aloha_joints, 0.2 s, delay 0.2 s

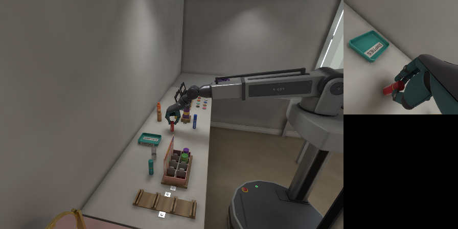R joints 6 78 129 4 -41 -6, 755 -52 849, 0 0 -100, 100 -4 0, 17, tips 15 31 122, 24 63 123, 7 63 123, -8 30 75, -18 32 67. Torso joints 670. Base. Camera 602 887 1391, 15 -88 -46, -98 -18 2
[0.106, 1.370, 0.129, 0.061, -0.723, -0.101, 0.18, 0.015, 0.031, 0.122, 0.024, 0.063, 0.123, 0.007, 0.063, 0.123, -0.008, 0.030, 0.075, -0.018, 0.032, 0.067, 0.670, 0.000, 0.000, 0.000]

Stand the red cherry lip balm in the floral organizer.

[0.106, 1.392, 0.126, 0.060, -0.744, -0.100, 0.02, 0.015, 0.034, 0.121, 0.024, 0.061, 0.122, 0.006, 0.061, 0.123, -0.008, 0.030, 0.072, -0.017, 0.032, 0.066, 0.670, 0.000, 0.000, 0.000]
